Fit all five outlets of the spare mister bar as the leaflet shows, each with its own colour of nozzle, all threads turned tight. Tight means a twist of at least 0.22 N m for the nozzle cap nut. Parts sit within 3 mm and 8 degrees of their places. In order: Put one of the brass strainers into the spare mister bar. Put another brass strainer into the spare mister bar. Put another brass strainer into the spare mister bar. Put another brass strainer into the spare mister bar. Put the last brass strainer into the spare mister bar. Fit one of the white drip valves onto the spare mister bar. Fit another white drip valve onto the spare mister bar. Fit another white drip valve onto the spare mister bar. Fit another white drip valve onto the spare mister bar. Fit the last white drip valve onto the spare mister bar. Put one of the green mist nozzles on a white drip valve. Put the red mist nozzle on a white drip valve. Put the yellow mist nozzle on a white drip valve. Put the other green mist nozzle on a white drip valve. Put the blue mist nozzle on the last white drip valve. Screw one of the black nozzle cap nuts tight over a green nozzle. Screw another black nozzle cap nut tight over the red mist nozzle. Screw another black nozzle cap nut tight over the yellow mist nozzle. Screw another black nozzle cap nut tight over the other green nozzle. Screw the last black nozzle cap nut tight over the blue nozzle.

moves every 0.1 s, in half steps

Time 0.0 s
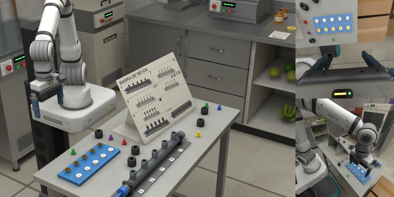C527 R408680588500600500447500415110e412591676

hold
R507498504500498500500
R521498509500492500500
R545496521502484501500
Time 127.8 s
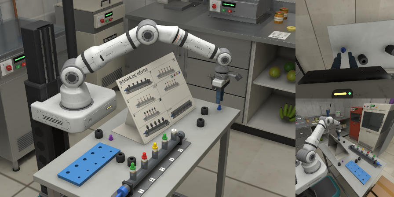C527 R588731699499600500447500415023e500641699

R503514505
R500506500
hold
R498500499
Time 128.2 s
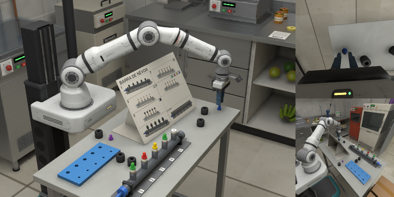C527 R589734700500600500447500415023e501642699

hold
hold
R500514500
R500526500
R500530500
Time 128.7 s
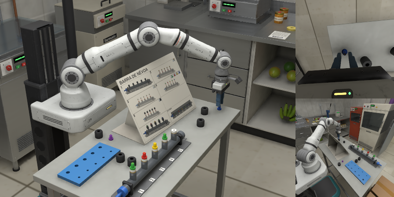C527 R589736700500600500447500415023e502643699

R500520500
R499510502
hold
hold
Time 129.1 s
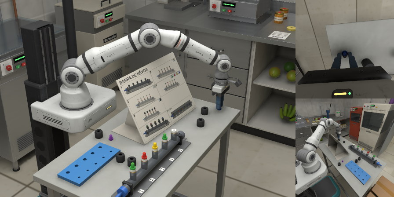C527 R589739700500600500447500415023e502644699

R498500499498500499494
hold
R500500500500500500500
hold
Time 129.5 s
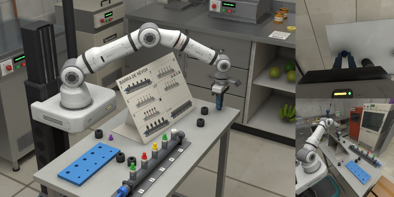C527 R588739700500600500447500415017e502644699

hold
hold
R500500500500500500492
R500500500
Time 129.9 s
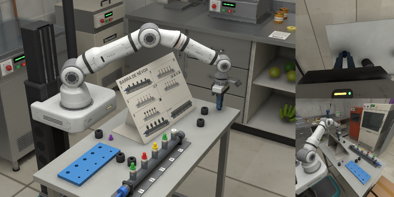C527 R588739700500600500447500415012e502644699

R500500500500500500496
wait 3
R498488499
R494474492
R479462469
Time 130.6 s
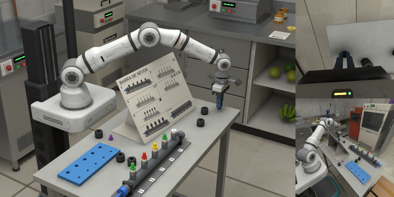C527 R588737699500600500447500415011e501643699

R462462445
R447466426
R441470418
R438472415
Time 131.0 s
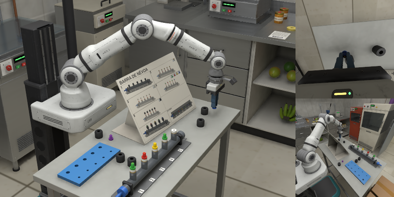C527 R578730685501600500447501415011e494631692

R439474414
R439476414
R439474414
R438474415
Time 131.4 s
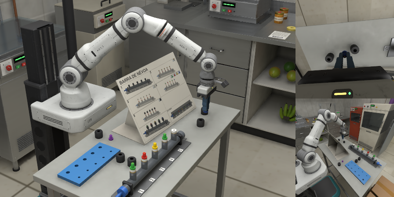C527 R565725667500600500447500415011e485621683

R439474414
R439476414
R439474414
R438474415
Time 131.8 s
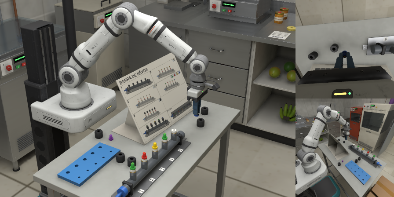C527 R553719649501600500447500415011e475614676

R438474415
R439474414
R439474414
R439476414
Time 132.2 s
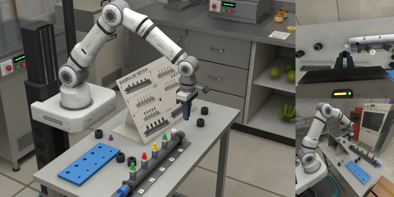C527 R540714631500600500447500415011e467610669

R441476418
R447484426
R456492438
R473504460
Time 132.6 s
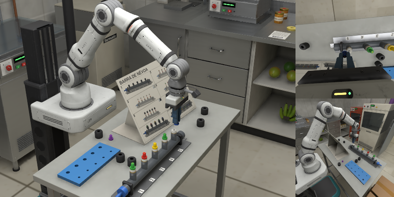C527 R528711615500600500447500415011e461608664

R487514481
R495514496
R500508500
hold
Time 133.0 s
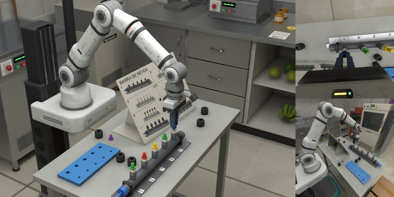C527 R527713613500600500447500415011e461609662

hold
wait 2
R500500500
R498504499
R498508499
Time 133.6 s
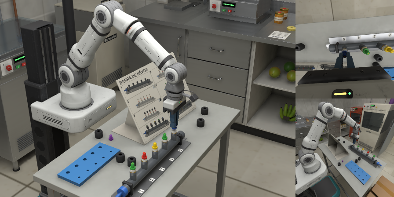C527 R527714613500600500447500415011e461609662

R500510500
R500512500
R499510502
hold
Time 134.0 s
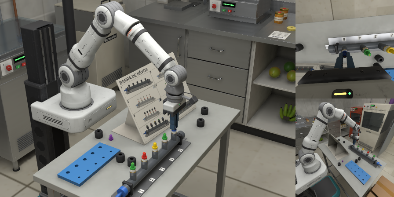C527 R527716613500600500447500415011e462610662

hold
R500500500500500500512
hold
hold
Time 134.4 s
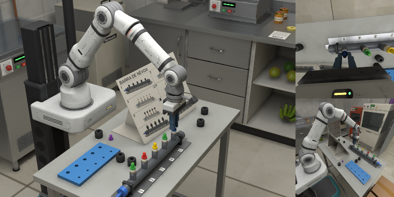C527 R527716613500600500447500415018e462610662

hold
hold
hold
R500486500500500500524
R497474500
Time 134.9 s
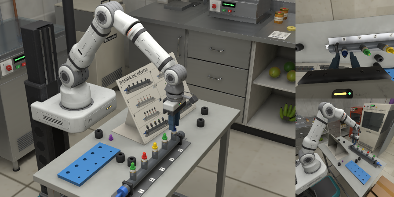C527 R527714613500600500447500415036e461610662

R484468500
R466474498500498500500
R441496490500488500500
R420518481500478500500
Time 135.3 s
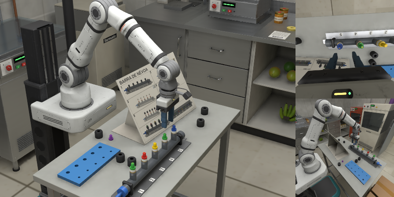C527 R518711612500600500452500412047e456606663

R411534466502466501500
R416538451502454501500
R420540440500448500500
R424538435500448500500
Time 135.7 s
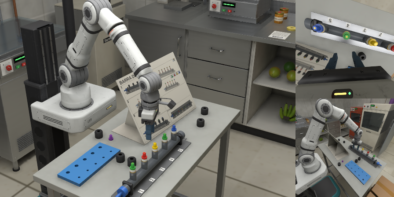C527 R500719601500600500482500402047e450605658

R425538433500448500500
R429538432500450500500
R439538439500458500500
R450538454499470502500
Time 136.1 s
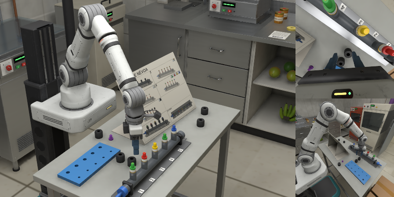C527 R486727588500600501515501401047e446609649

R470532473499484502500
R488524490
R497514497
hold
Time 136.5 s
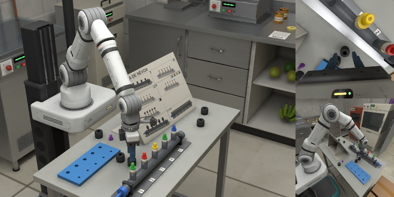C527 R483732586500600501519501402047e446611645

R500502500498500499500
hold
hold
hold
R500510500
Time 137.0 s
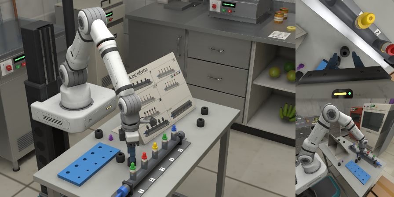C527 R483732586500600500519500402047e446611645

R500522500
R500532500
R500532500
R500526500
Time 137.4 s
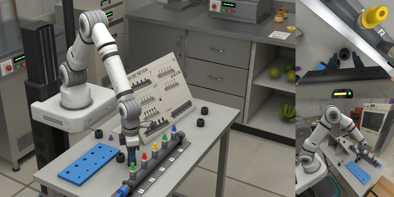C527 R483738586500600500519500402047e448613643

R500518500
hold
hold
R500500500500500500493
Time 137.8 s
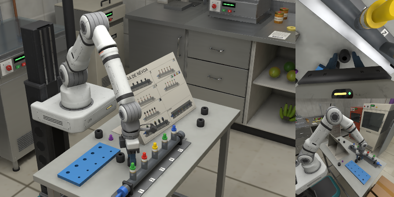C527 R483740586500600500519500402047e448615642

hold
hold
hold
R499500502500500500488
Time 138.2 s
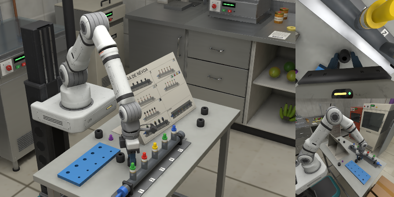C527 R484740586500600500519500402040e448615641

hold
hold
R500500500
hold
R500500500500500500490
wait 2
R500488500500488500500
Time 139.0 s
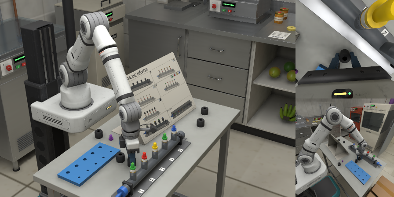C527 R483740586500600500520500402034e448615641

R500470500500474500500
R500442500500454500500
R500420497500438500500
R503406484500428500500
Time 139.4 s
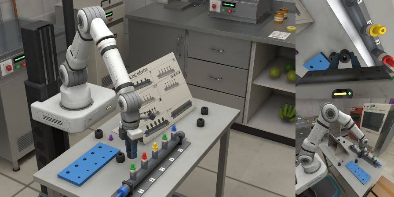C527 R484727585500600500554500416034e445610646

R504404467500424500500
R503416443502424501500
R505434421502424501500
R506458404501422498500
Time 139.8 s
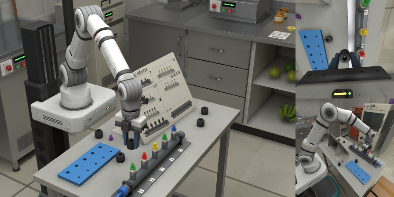C527 R485711572500600500590501457034e443609646

R510474397501422498500
R507484397498424499500
R506492407498430499500
R505508431498446499500
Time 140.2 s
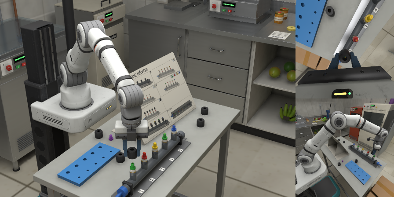C527 R486708552500600501600500508034e446620633

R504524457500464500500
R502530478500482500500
R501526493498494499500
R498514499
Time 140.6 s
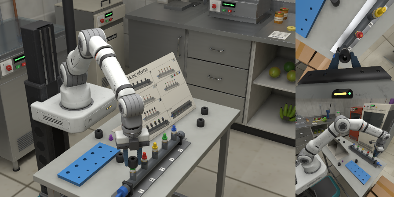C527 R486713548500600501598500519034e447626628

R499506502
hold
hold
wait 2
R502502501
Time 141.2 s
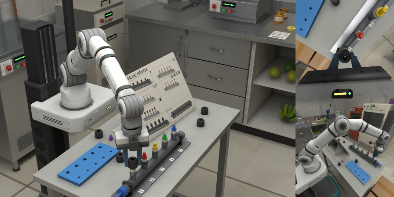C527 R486714548500600500598500519034e447626628

R500506503
R500510503
R500510500
R500510500
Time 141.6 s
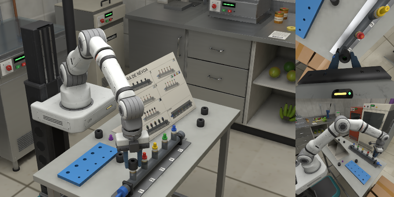C527 R486716548500600500598500519034e447627628

R500512500
R499512502
R499512502
R500510500
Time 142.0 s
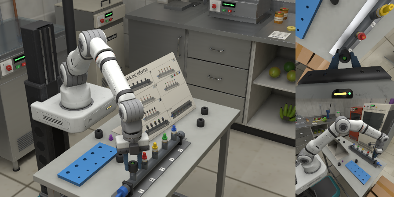C527 R486718548500600500598500519034e447627627

R500510500
R498510499
R500510500
R500504500
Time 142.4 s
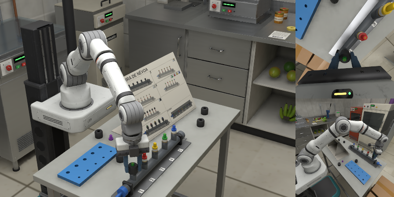C527 R486720548500600500598500519034e448628627

hold
hold
R500502500500548500500
R500502500499598502500
R500502500499622502500
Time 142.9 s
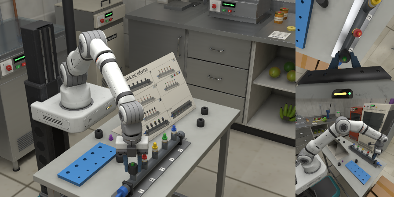C527 R486720548500600500599500486034e448628627

R500502500499626502500
R500502500502626501500
R500502500502626501500
R500502500500624503500
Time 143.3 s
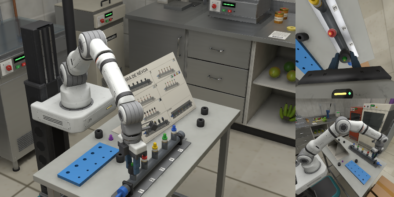C527 R486720548501600500561500421034e448628627

R500502500500624503500
R502502501500624503500
R502502501500624500500
R503502500500624500500
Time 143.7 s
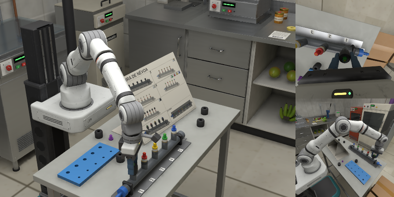C527 R486720549500600500465500406034e448628627

R503502500500624500500
R503502500500624500500
R501502498500624500500
R501502498499624502500
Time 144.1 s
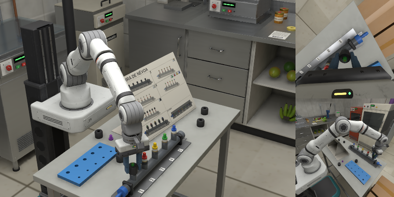C527 R486720549500600500405500468034e448628627

R501502498499624502500
R501502498500624500500
R501502498499624502500
R501502498499624502500
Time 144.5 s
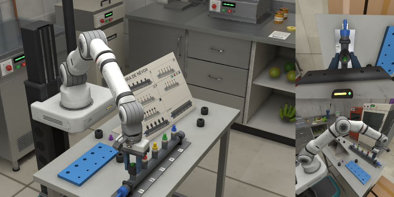C527 R486721549500600500410500544034e448628627

R500502497500624500500
R500502497500624500500
R500502497499624502500
R500502497500624503500
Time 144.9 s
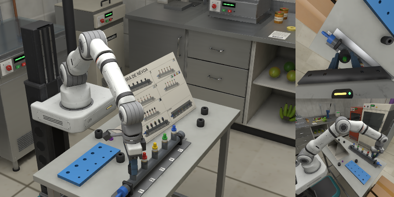C527 R486721549500600500489500599034e448628627

R500502497502622501500
R500502497500618500500
R500502497500608500500
R498502499500570500500
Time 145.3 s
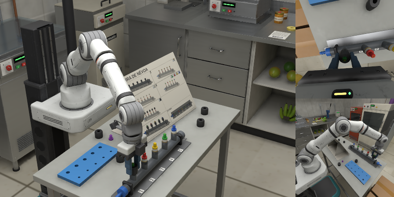C527 R486721548500600500567500574034e448628627

hold
hold
hold
R498502499500500500510
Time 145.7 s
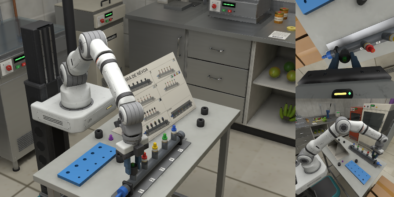C527 R486721548500600500575500566034e448628627

R498502499500500500509
hold
hold
R500498500500472500500
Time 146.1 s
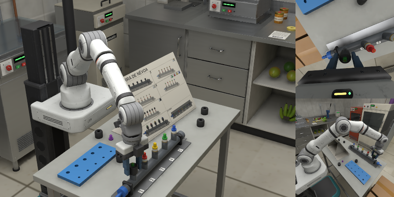C527 R486721548500600500574500567043e448628626

R500498500500426500500
R502498501500390500500
R502498501500378500500
R500498500500376500500
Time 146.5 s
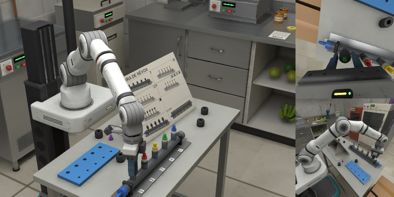C527 R486721548500600500507500600043e448628627

R500500500501376498500
R500500500501376498500
R500500500500378500500
R499500502500378500500
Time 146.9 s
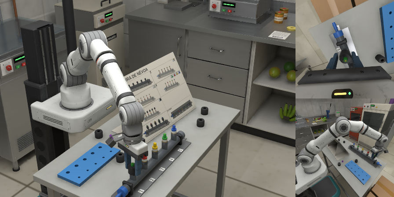C527 R486721548500600500427500568043e448628627

R499500502501376498500
R500500500501376498500
R500498500500376500500
R500498500500376500500
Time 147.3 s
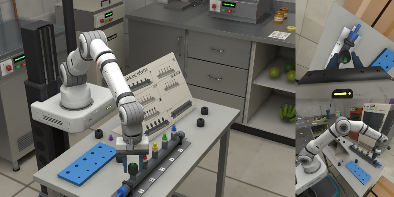C527 R486721548500600500401500485043e448628627

R500500500500376500500
R500500500500376500500
R499500502500376500500
R499498502501378498500
